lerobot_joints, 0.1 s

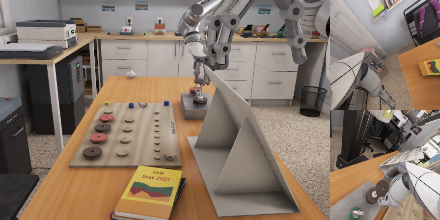R joints 59 108 -78 118 139 -60 -92, 384 -466 157, 0 0 -100, -9 100 0, 50, tips 13 18 134, 26 84 135, 7 85 136, -12 47 60. L joints 62 65 -31 120 66 -98 57, 638 284 388, 0 0 -100, -100 0 0, 104, tips 9 10 133, 25 -112 135, 6 -113 135, -11 -113 131. Torso joints 650. Base. Camera 864 626 453, -27 -90 -34, -96 28 2
{"right_j1.pos": 59.2, "right_j2.pos": 108.2, "right_j3.pos": -78.4, "right_j4.pos": 117.8, "right_j5.pos": 139.2, "right_j6.pos": -60.4, "right_j7.pos": -92.4, "right_grip.pos": 48, "right_thumb_x.pos": 13.2, "right_thumb_y.pos": 17.7, "right_thumb_z.pos": 134.1, "right_index_x.pos": 26.3, "right_index_y.pos": 83.6, "right_index_z.pos": 135.2, "right_middle_x.pos": 7.3, "right_middle_y.pos": 84.8, "right_middle_z.pos": 135.8, "right_ring_x.pos": -11.5, "right_ring_y.pos": 46.8, "right_ring_z.pos": 60.1, "left_j1.pos": 62.2, "left_j2.pos": 64.7, "left_j3.pos": -30.8, "left_j4.pos": 119.6, "left_j5.pos": 65.6, "left_j6.pos": -98.2, "left_j7.pos": 57.1, "left_grip.pos": 100, "left_thumb_x.pos": 8.8, "left_thumb_y.pos": 10.0, "left_thumb_z.pos": 133.1, "left_index_x.pos": 24.9, "left_index_y.pos": -112.4, "left_index_z.pos": 134.9, "left_middle_x.pos": 6.5, "left_middle_y.pos": -112.6, "left_middle_z.pos": 135.3, "left_ring_x.pos": -11.3, "left_ring_y.pos": -113.3, "left_ring_z.pos": 131.3, "t1.pos": 650.2, "forward.pos": 0.0, "left.pos": 0.0, "turn_left.pos": 0.0}

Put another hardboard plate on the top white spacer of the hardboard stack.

{"right_j1.pos": 58.9, "right_j2.pos": 108.0, "right_j3.pos": -78.6, "right_j4.pos": 117.7, "right_j5.pos": 139.1, "right_j6.pos": -60.1, "right_j7.pos": -92.7, "right_grip.pos": 34, "right_thumb_x.pos": 14.2, "right_thumb_y.pos": 32.7, "right_thumb_z.pos": 132.1, "right_index_x.pos": 25.4, "right_index_y.pos": 77.8, "right_index_z.pos": 134.5, "right_middle_x.pos": 7.3, "right_middle_y.pos": 76.1, "right_middle_z.pos": 134.2, "right_ring_x.pos": -11.5, "right_ring_y.pos": 46.9, "right_ring_z.pos": 60.2, "left_j1.pos": 62.2, "left_j2.pos": 64.7, "left_j3.pos": -30.8, "left_j4.pos": 119.6, "left_j5.pos": 65.6, "left_j6.pos": -98.2, "left_j7.pos": 57.1, "left_grip.pos": 100, "left_thumb_x.pos": 8.8, "left_thumb_y.pos": 10.0, "left_thumb_z.pos": 133.1, "left_index_x.pos": 24.9, "left_index_y.pos": -112.4, "left_index_z.pos": 134.9, "left_middle_x.pos": 6.5, "left_middle_y.pos": -112.6, "left_middle_z.pos": 135.3, "left_ring_x.pos": -11.3, "left_ring_y.pos": -113.3, "left_ring_z.pos": 131.3, "t1.pos": 650.2, "forward.pos": 0.1, "left.pos": 0.0, "turn_left.pos": 0.0}
